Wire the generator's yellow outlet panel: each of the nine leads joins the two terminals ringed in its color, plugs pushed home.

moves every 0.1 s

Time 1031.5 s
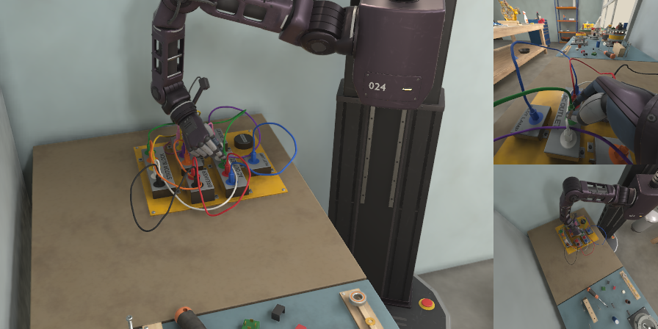C533 R482691557564577503506498400001t513530605i513549606m506538552r491536547l482535543e465596570

R501503499
R501502500
hold
hold
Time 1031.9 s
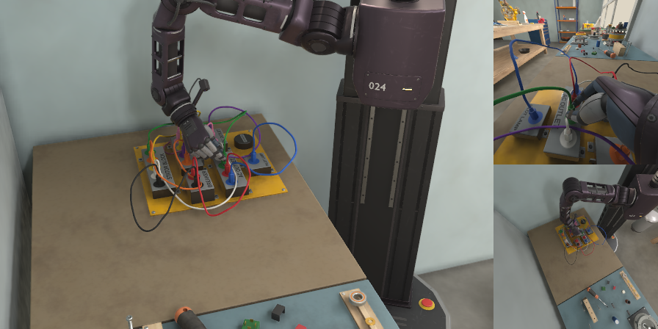C533 R483691557564577503506498400001t513530605i513549606m506538552r491536547l482535543e465596570

R500502499500493500500t501516494i503482493
R500502499500486500500t502519492i504479491
R500503498501482500500t502521491i505477490
R500503499501484500500t502523490i505475488
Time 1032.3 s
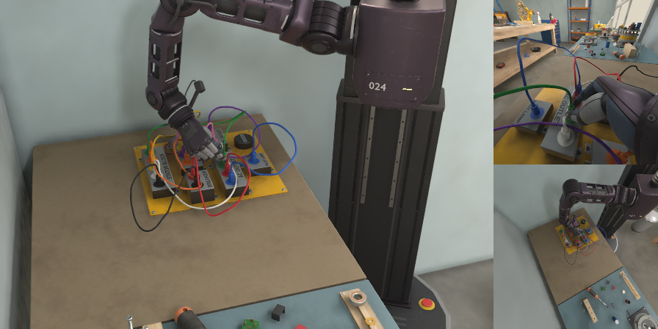C533 R482692557563577512520498402000t514531604i513549606m506538552r491536547l482535543e465597568

R500502500500495501500t502525488i506473486
R500502502500508501500
R501502503500516500500
R501502504500518500500
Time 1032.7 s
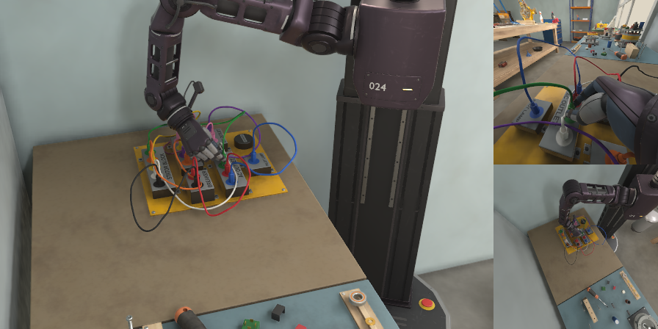C533 R482692557563577509516498401000t515531604i513549606m506538552r491536547l482535543e465597569

R501502503500518500500
R501502503501519500500
R502502503501519500500
R502502503501517501500
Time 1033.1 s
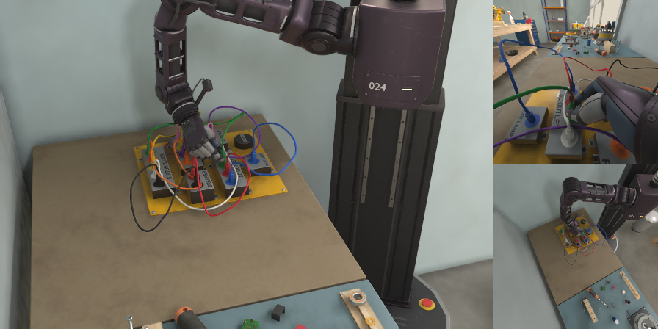C533 R482692557564577496495498400000t515531604i513549606m506538552r491536547l482535543e465597572

R502502502500505501500
R501502500500492500500
R501502499501484500500
R501502499501483500500
